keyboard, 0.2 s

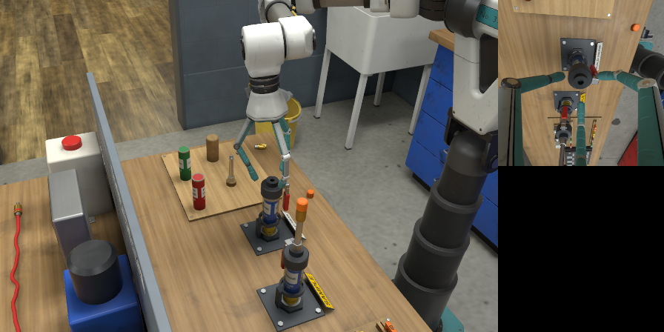R 68 625 806, 13 98 -12, 99 -14 -8, 65, tips 0 -39 199, 34 20 199, -33 19 199. Base. Camera 804, 1 60 80, 100 -2 0

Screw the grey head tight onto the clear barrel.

> f1 w1 i4 e20 j2
